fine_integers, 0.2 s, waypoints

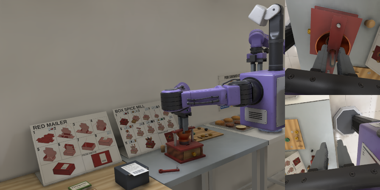R 256 -166 421, 0 0 -100, -100 -8 0, 24. L 431 246 162, -1 -2 -100, 99 -11 0, 26. Base. Camera -627 1197 568, 83 -54 -15, -56 -83 -7
25595,-16611,42108,23065,-21286,8,2445,43058,24556,16192,23380,20846,-265,2576,0,0,0

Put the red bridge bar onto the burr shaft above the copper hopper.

25557,-16664,42023,23038,-21272,-76,2445,43069,24560,15680,23376,20845,-258,33,5,-1,-13
